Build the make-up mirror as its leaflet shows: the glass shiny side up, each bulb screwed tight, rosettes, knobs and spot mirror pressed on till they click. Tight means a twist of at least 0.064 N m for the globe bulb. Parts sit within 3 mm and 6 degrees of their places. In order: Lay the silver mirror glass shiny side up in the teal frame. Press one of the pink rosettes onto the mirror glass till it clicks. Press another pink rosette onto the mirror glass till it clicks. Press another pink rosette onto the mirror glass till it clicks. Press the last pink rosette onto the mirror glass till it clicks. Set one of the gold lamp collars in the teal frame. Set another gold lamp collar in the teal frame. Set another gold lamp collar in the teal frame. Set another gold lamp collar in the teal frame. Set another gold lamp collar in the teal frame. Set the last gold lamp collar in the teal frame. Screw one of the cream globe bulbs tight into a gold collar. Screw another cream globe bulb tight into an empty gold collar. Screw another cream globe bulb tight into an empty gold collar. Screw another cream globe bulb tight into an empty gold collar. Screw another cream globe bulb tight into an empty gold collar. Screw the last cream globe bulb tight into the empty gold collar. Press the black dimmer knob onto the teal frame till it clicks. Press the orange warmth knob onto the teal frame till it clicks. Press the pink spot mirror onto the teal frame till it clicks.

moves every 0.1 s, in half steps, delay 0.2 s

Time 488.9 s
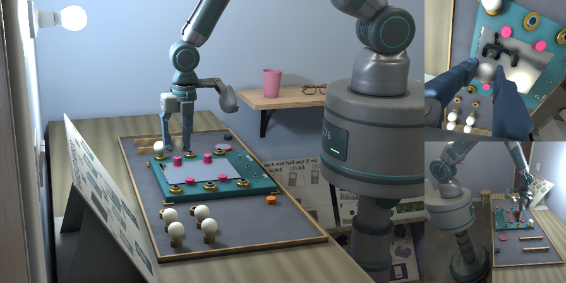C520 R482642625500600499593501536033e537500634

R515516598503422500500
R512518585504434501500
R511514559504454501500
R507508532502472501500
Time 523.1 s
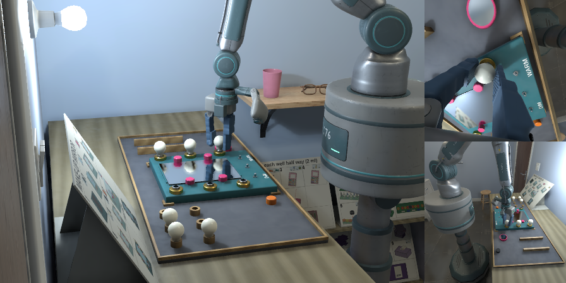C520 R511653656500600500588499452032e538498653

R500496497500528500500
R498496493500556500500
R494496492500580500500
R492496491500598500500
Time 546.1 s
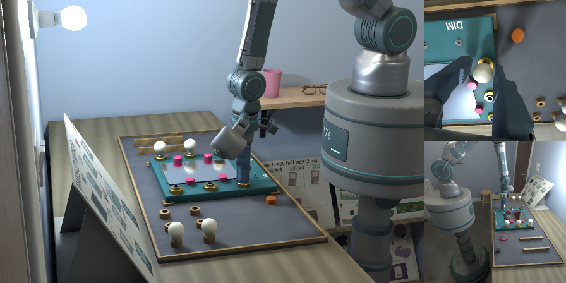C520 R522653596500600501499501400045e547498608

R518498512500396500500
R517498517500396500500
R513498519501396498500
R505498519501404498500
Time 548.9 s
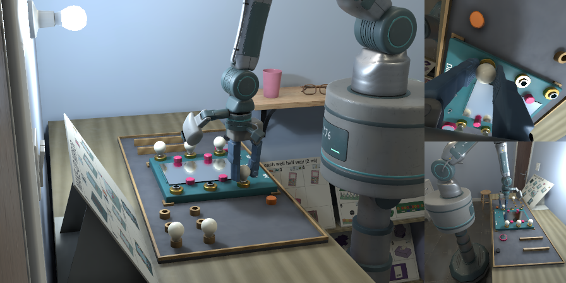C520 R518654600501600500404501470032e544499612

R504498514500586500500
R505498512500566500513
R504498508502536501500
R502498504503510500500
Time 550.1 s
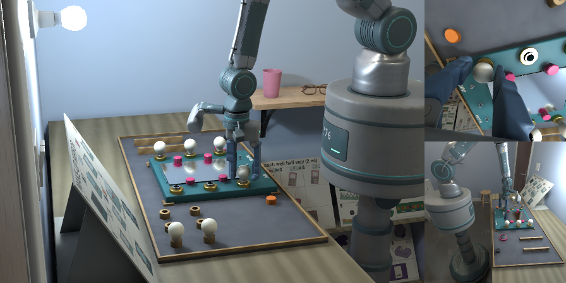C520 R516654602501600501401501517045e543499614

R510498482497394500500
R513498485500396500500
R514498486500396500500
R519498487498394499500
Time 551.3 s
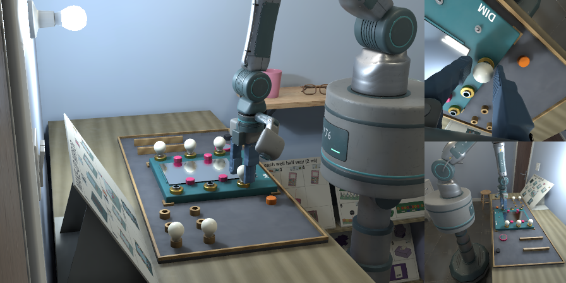C520 R525654597500600500562500422045e547497608

R508498519501402498500
R502498517501416498484
R497498510500452500500
R495498503500484500500
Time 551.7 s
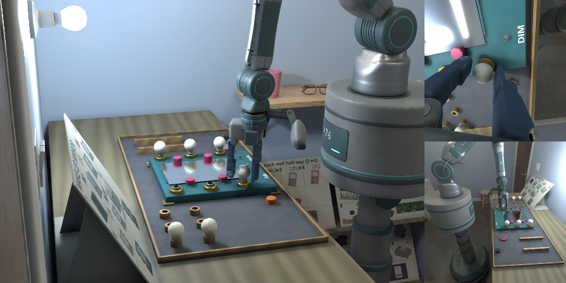C520 R527654601500600500599500486045e547497610

R496498502
R500498500500506500500
R500498497500528500500
R499498494500554500500
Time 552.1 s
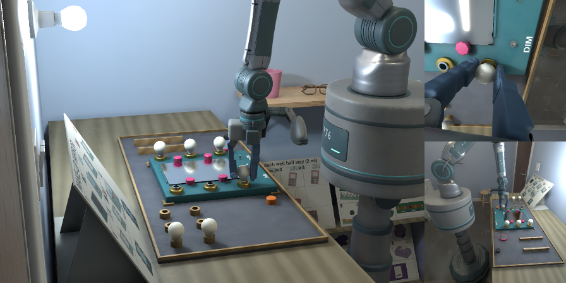C520 R526654601501600500600499500032e546497611

R498498490500580500500
R495498488499598502500
R490498490499606502500
R489498491499608502500
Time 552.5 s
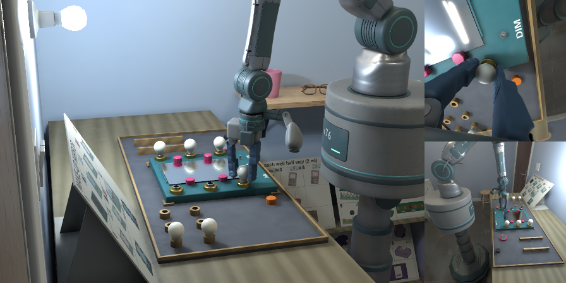C520 R526654599501600501589500454032e547497610

R487498494499608502500
R486498499499606502500
R486498501500606503500
R486498504500606503500
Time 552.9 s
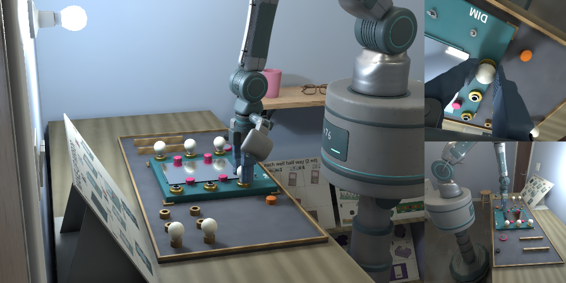C520 R523654597502600501527500404032e546498609

R486498507500606503500
R488498511500606503500
R489498514502606501500
R492498516502606501500
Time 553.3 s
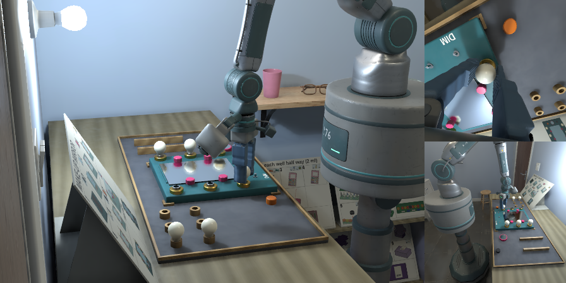C520 R520654598501600500449500414032e545499610

R496498517502606501500
R498498519502606501500
R502498520502606501500
R504498517501602498500
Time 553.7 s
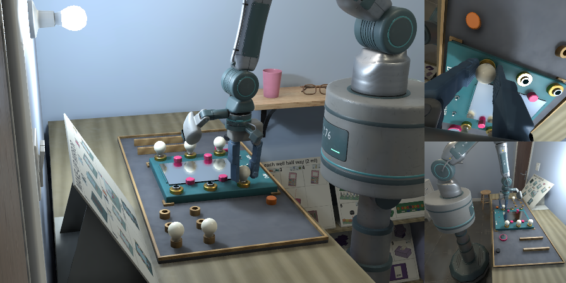C520 R518654600501600500402501478032e544499612

R504498514501578498500
R505498509500550500500
R505498507502524501500
R503498503
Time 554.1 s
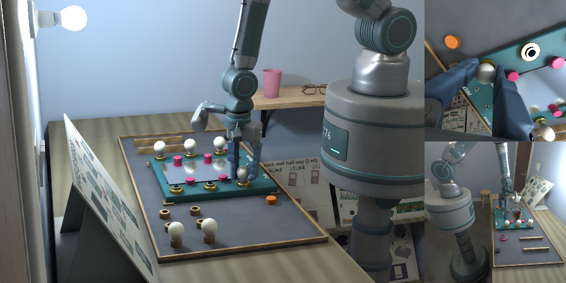C520 R518654603501600500409501542033e543499614

R502498501500502500500
R502498501
hold
R502498501500502500514
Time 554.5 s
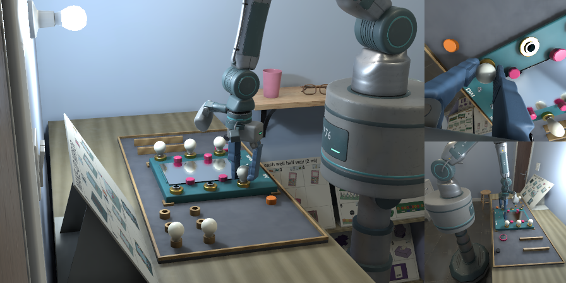C520 R518654604500600500412500548032e543499614

hold
hold
hold
hold
hold
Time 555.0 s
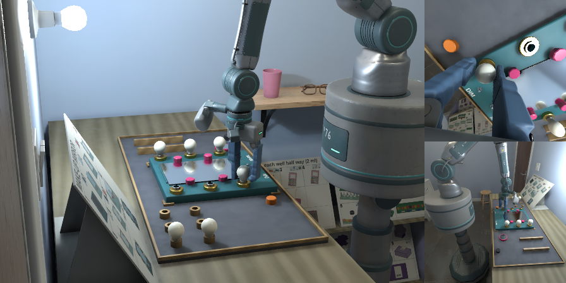C520 R518654604500600500412500548046e543499614

hold
R500496503
R496492505
R496480505
R499468502500498500500
R499450489500486500500
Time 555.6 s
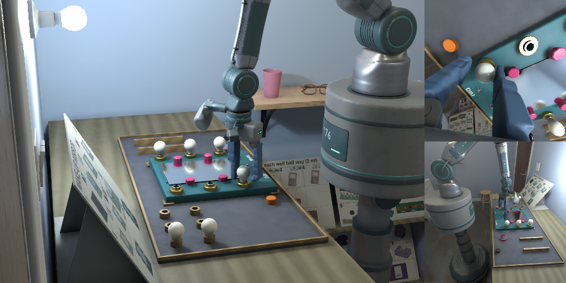C520 R517654604500600500412500548046e543498614

R496440473500472500500
R491446448500446500500
R486460426500418500500
R483474411500402500500
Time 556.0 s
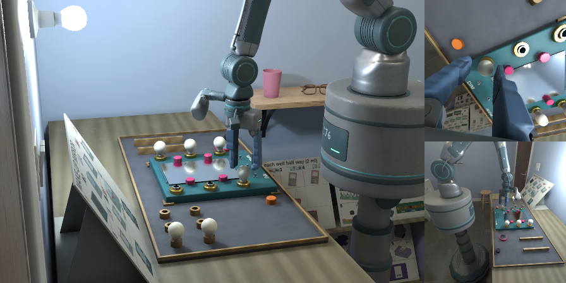C520 R517644601500600500408500539046e549491615

R482482402500396500500
R482488402500392500500
R482490402499392502500
R482496402497392500500
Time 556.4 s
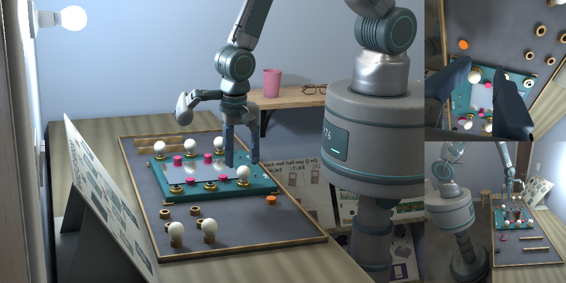C520 R513638583500600501404501470046e554491607

R479500403498392499500
R479504403498392499500
R481508404497392500500
R481514407497396500500
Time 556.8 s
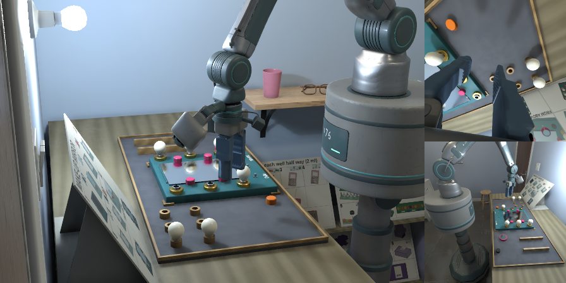C520 R508637561500600502457501410046e555498596

R482520412497402500500
R486528432497420500500
R491534454497444500500
R496530476497472500500
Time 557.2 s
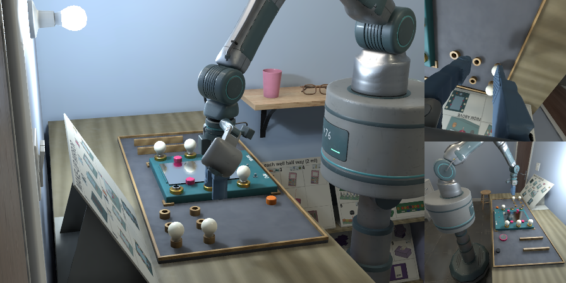C520 R504641540500600501535501406046e554509585

R499522494499490502500
R500510503
hold
hold
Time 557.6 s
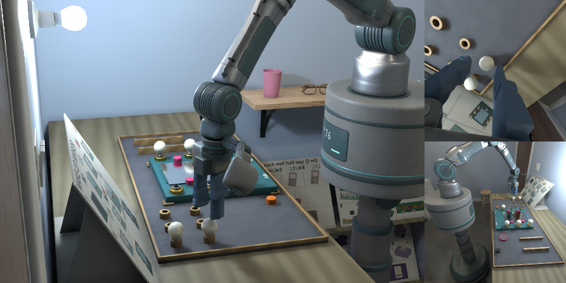C520 R502648533500600501559501419046e552517581

hold
hold
hold
R502496504
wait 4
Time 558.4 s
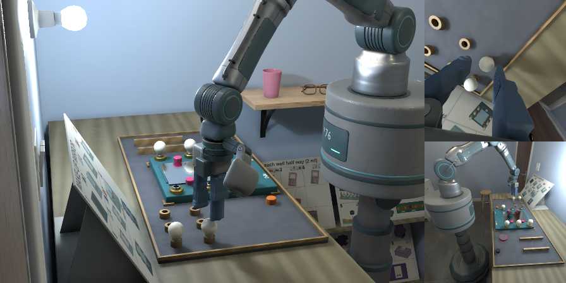C520 R502648533499600500559501419046e552517581

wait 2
R500506503
R500518503
R500534503
R500540503
R499538504
R499526504
